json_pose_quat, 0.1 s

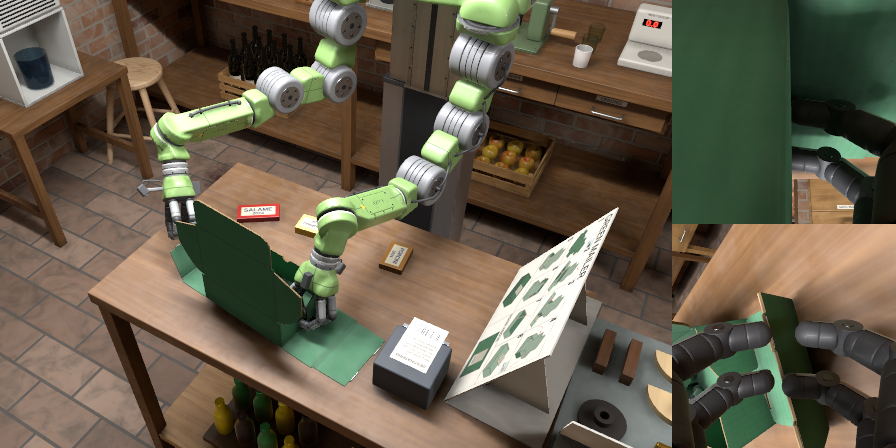R 679 -239 73, 50 46 -73, -31 -70 -65, 14, tips 19 -15 131, 18 15 131, -18 6 126, -18 -15 131. L 686 110 10, 45 -5 -89, 11 99 0, 0, tips 18 10 129, 18 -5 129, -18 -7 129, -18 8 129. Base. Camera 1351 646 1071, -61 -41 -67, -55 83 -1
{"right": {"position": [0.679, -0.239, 0.073], "rotation": [0.306, -0.900, 0.239, -0.197], "gripper": 0.014, "thumb": [0.019, -0.015, 0.131], "index": [0.018, 0.015, 0.131], "middle": [-0.018, 0.006, 0.126], "ring": [-0.018, -0.015, 0.131]}, "left": {"position": [0.686, 0.110, 0.010], "rotation": [0.231, 0.054, 0.971, -0.014], "gripper": 0.000, "thumb": [0.018, 0.010, 0.129], "index": [0.018, -0.005, 0.129], "middle": [-0.018, -0.007, 0.129], "ring": [-0.018, 0.008, 0.129]}, "base": [0.000, 0.000, 0.000]}

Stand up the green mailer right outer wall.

{"right": {"position": [0.682, -0.217, 0.080], "rotation": [0.308, -0.899, 0.240, -0.197], "gripper": 0.013, "middle": [-0.018, 0.011, 0.131]}, "left": {"position": [0.684, 0.110, -0.003], "rotation": [0.223, 0.059, 0.973, -0.013], "thumb": [0.018, 0.002, 0.125], "index": [0.018, 0.007, 0.122], "middle": [-0.018, 0.007, 0.121], "ring": [-0.018, -0.007, 0.121]}}
